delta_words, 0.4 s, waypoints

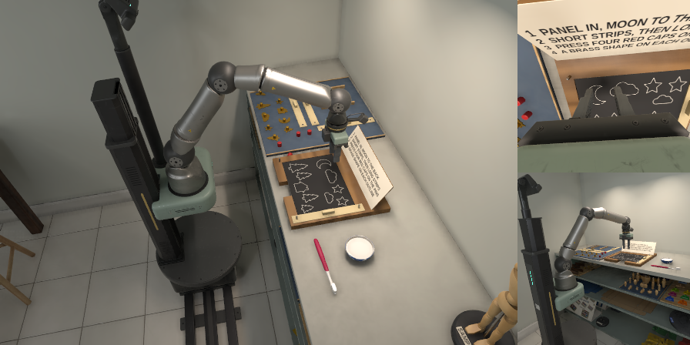R 191 931 994, 0 100 -1, 16 -1 -99, 36. Base. Camera 1010, -6 71 70, 100 8 0

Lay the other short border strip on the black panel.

R right 35 down 1 away 160 tipaway 0 B500500500
